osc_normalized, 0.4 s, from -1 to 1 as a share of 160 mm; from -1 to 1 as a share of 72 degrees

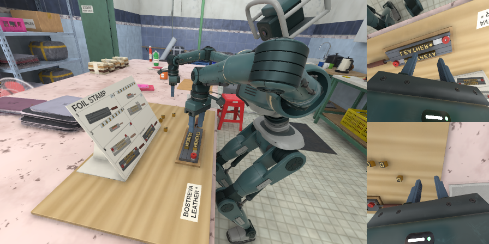R 452 -320 120, 0 0 -100, 0 -100 0, 32. L 363 133 139, 0 0 -100, 71 71 0, 50. Base. Camera 478 714 480, -9 -87 -48, -100 7 6

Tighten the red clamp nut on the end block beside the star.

[0.000, 0.000, 0.000, 0.000, 0.000, 0.000, 0.42, -0.071, -0.475, 0.281, -0.001, -0.002, 0.000, 0.09, 0.000, 0.000, 0.000]
